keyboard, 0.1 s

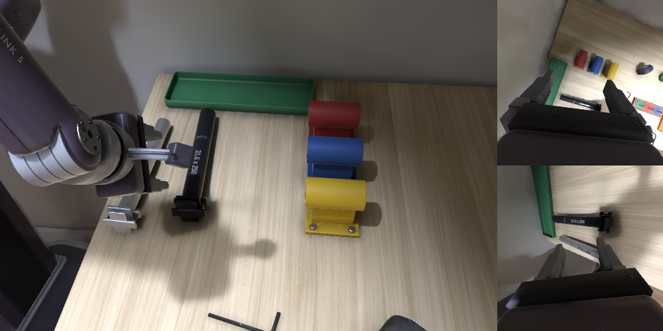R -151 461 430, 16 77 62, 12 60 -79, 60. L 18 240 611, 47 88 4, 7 1 -100, 94. Camera 1407, -3 74 67, 100 4 0

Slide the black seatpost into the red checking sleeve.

R> d4 f6 w10 k2 q8 l5
